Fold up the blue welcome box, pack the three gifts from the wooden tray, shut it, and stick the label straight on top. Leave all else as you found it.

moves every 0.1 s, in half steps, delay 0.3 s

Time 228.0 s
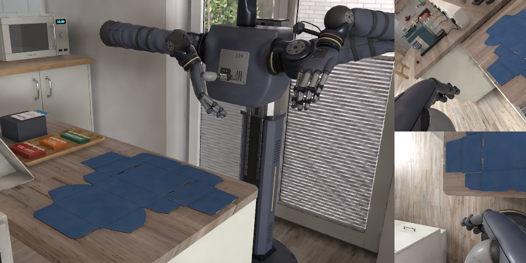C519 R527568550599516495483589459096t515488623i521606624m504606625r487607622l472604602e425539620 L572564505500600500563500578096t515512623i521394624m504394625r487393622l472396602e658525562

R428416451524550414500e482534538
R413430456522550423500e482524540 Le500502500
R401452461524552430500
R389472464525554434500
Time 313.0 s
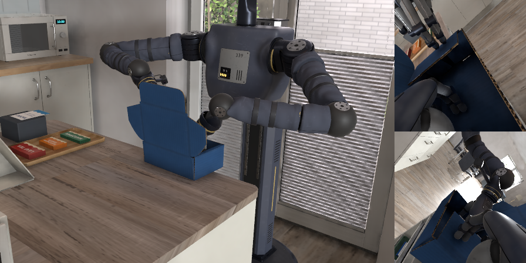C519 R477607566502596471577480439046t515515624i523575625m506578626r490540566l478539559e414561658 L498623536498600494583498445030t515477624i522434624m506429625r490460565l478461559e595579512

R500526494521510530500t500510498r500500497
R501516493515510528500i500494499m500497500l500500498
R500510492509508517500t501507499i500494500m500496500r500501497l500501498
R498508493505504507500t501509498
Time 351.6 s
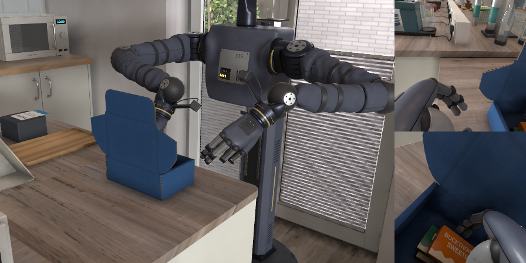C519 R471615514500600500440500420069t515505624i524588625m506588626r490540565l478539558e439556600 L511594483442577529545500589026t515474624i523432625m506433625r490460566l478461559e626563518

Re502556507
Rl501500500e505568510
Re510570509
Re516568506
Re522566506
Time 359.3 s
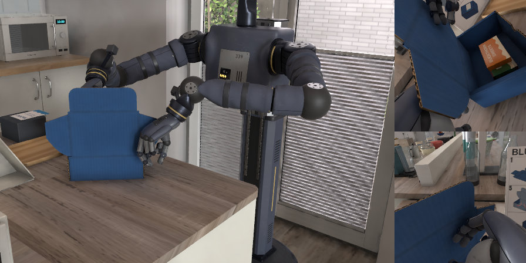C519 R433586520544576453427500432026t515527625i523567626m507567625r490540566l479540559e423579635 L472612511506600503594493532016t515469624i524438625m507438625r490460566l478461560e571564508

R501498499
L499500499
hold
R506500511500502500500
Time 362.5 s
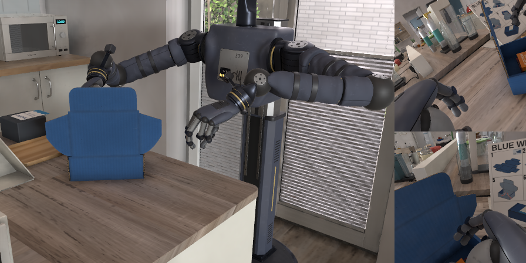C519 R429586533552570451431500427037t514521625i523573626m507573626r490540566l479540559e420579649 L503593501467594504578525557022t515471624i524435625m506435625r490460566l478461560e620560515

R510502466 L509494478525474514500
R502500491 L509492481522476515500i500499500m500499500
L508490483522476515500
R499498504500500500500 L508490483522474515500t501501500m500499500
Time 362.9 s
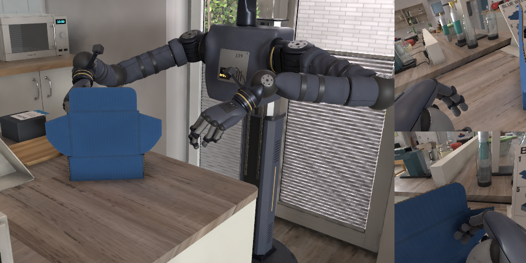C519 R429586521557571458440500420039t514520625i523574626m507574626r490540566l479540559e422579637 L505591497455588513562521575024t514473624i524434625m506434625r490460566l478461560e623560516

R500500500 L508494480522474515500
L508496480523476513500i500499500m500499500
R500500500 L505494480523476513500
L500494479520480513500t500502500i500498500m500498500
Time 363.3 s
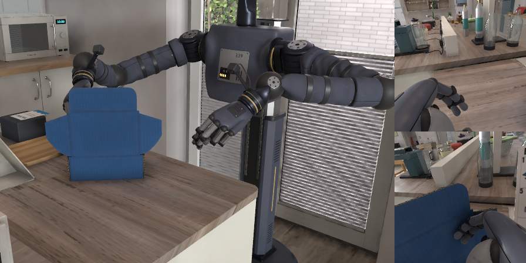C519 R429586521557571458440500420039t514520625i523574626m507574626r490540566l479540559e422579637 L506589493443580517545513588026t515474624i524433625m506433625r490460566l478461560e625561518

L495494473515494508500
L484494467510510504500t500503500i500497500m500497500e481492488
Re497494503 L473494459504526501500e469494480
L467492453499534499500t500504500i499496500m500497500
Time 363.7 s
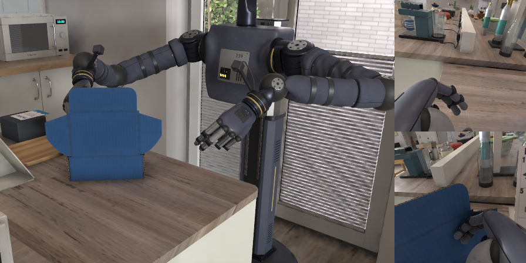C519 R429586521557571458440500420039t514520625i523574626m507574626r490540566l479540559e422579637 L506588489432571520530502595029t515475624i524431625m506431625r490460566l478461560e625561518

L463492455499536499500t500503500
L453494465499532499500i500498500m500498500
L434498480497522500500
L434500492497512500500m500499500
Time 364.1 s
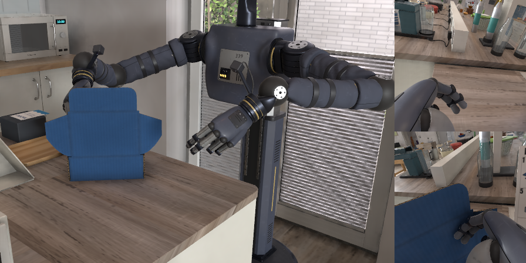C519 R429586521557571458440500420039t514520625i523574626m507574626r490540566l479540559e421578638 L501586480438570535548499588036t515478624i524428625m506428625r490460566l478461560e616561513

L463500499
L492498500500500500500
hold
hold
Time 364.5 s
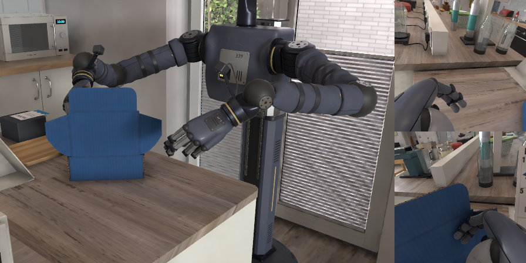C519 R429586521557571458440500420039t514520625i523574626m507574626r490540566l479540559e421578638 L488586476444571543561500580038t515480624i524426625m506426625r490460566l478461560e603564509

hold
hold
R497500500 L499500501
L499500501
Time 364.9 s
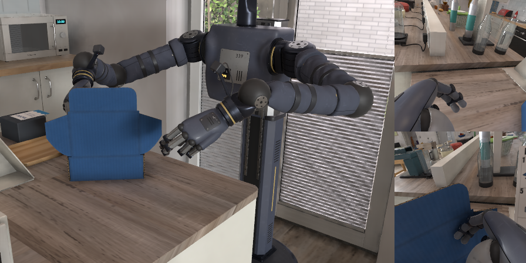C519 R429586521557571458440500420039t514520625i523574626m507574626r490540566l479540559e421578638 L488586476444571543560500580038t515480624i524426625m506426625r490460566l478461560e603564509

R500500500
hold
hold
R496502543t501504500i500496500m500496500 L512500541488510495500t500499500
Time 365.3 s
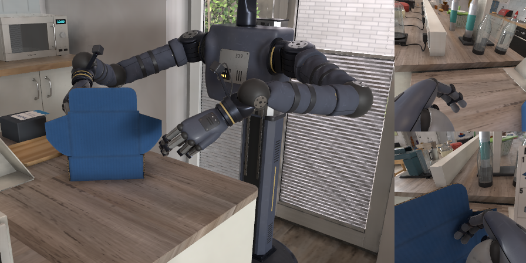C519 R429586521557571458440500420039t514520625i523574626m507574626r490540566l479540559e421578638 L488586477444571543560500580038t515480624i524426625m506426625r490460566l478461560e602564509

R495502580500498503500t501507499i500497499m500497499 L522502583480520490500
R499500575501492514500t502517496i499492498m499492497r500500498l500500498 L527500604475522488500t500495499i500502500m500503499l500500499
R504500547501486525500t500502500i500499500m500499500r500499500l500499500 L527498604475522488500t500498500i500503500m500503500
R507504528503484530500t500507499i500496500m500496500r500500499l500500499 L528504596475524488500t501493499i499503500m500504499e533480508
R510506525504484531500t499496502i501500501m500500502r500500501l500500502 L528508594477524487500t500499500i500502500m500502500
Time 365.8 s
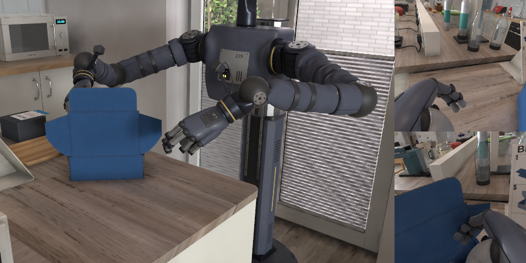C519 R428586531556572458441499419031t515525624i523570625m507571625r490540566l479540559e419578649 L491587487451577540567504574038t515479624i524426625m506426625r490460566l478461560e609562510

R510504531504484531500t500502500i500498500m500498500l500500501 L521504595477524487500t500494499i500503499m500503499
R510504534503482530500t501510497i499494499m500494498r500501498l501500498 L509504597475524488500t500502501i500501501m500501501
R509506535503482530500t500501500i500499500m500499500r500501500l501500500 L490508591475524488500t500498500i500501500m500501500
R510506534503484530500t500504499i500498499m500497499r500500499l501500499 L467512584477524487500t500503501m500499501
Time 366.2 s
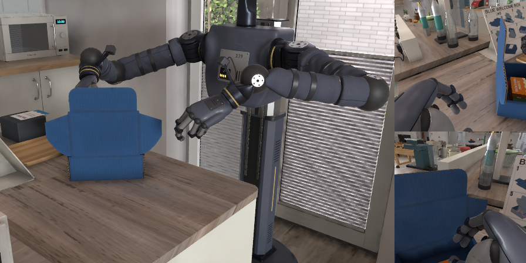C519 R429588538542584466452488413022t515530624i524567625m506567625r490540566l478539559e418576654 L498588508465588532579510560029t515474624i524430625m506430625r490460566l478461559e614559512

R510506531501484531500t499495502i501501501m500501501r500500501l500500502 L446516578478524488500
R510508531503484530500t500504499i500497499m500497499r500500499l500500499 L431518573477522490500i500499500
R511508532503484530500t500497501i500502501m500501501r500500501l500500501 L424520566475522488500e379498484
R510506534503484530500t500506498i500498499m500497499r500500499l500500499 L419520556477522490500i500500501m500501500e379490493
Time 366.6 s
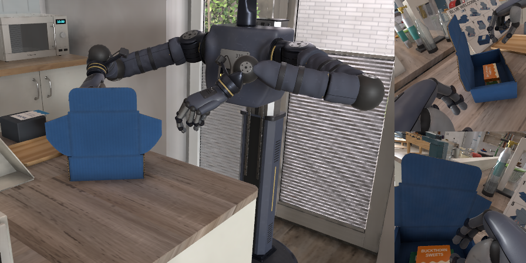C519 R431589546526592471467480408014t516535623i523564624m506564624r490541565l479539558e417574659 L494590527478595520589512543028t515474624i524431625m506431625r490460566l478461559e602560508

R510506534503484530500t499497501i500500501m500499501r500500501l500500501 L416524529481518491500e393496502
R510506531503484530500t500503500i500498500m500498500 L416530500485514492500t500499500i500501500
R508504518502490518500t501511496i499494498m500495498r500500498l500500498 L423536481488510495500
R506502505t500499500i500499500m500499500r500500501l500500501 L438542476491508498500
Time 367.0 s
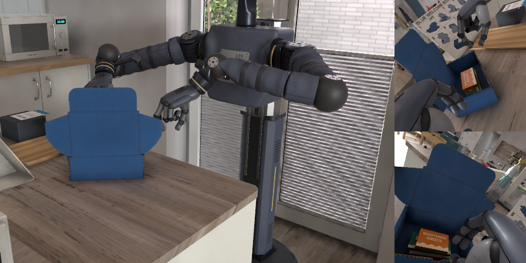C519 R432591553507596475483476404012t515536623i523563625m506562624r490540565l479539558e417572665 L478595540488599506596510525029t515475625i524431626m506431626r490460566l478461559e576559506

Rt500493502m500501501r500500501 L464548483
Rm500503502 L487554491
L497554494
L501552496
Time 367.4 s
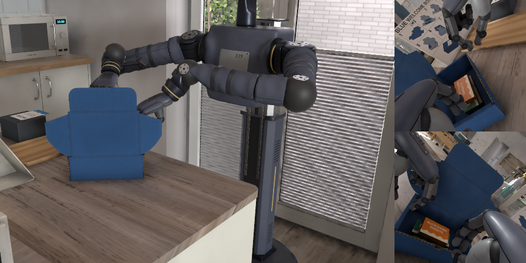C519 R433591557498597476492476403006t515539622i523560624m506559624r490540565l478539559e417572667 L462603536492600499598508518028t515474625i524432625m506432626r490460566l478461559e564563509

L501532499
hold
L500500500
Lt500495500i500504500m500505500
